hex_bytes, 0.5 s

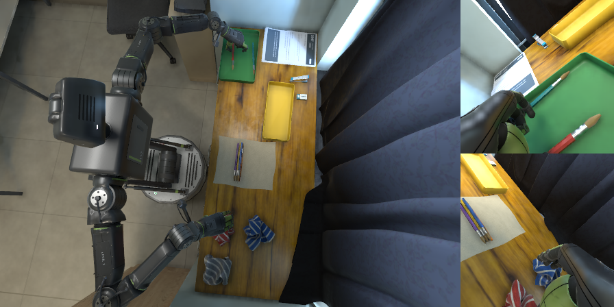R -63 970 -73, -1 100 0, 96 1 27, 96, tips 15 -12 123, 21 106 124, 4 106 125, -13 107 122, -28 104 102. L 35 1129 802, 7 100 -1, -99 7 11, 37, tips 15 -10 115, 15 -81 113, 6 -43 74, -10 -40 66, -22 -39 60. Base. Camera 1922, 0 98 20, 100 0 0

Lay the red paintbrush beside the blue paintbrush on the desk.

8008008008008008000008008008008008008008008008008008008008008008007F686F81F7B47F07FEBC28127A17D78118407DF80980080C7F880180B8058017F9800800800
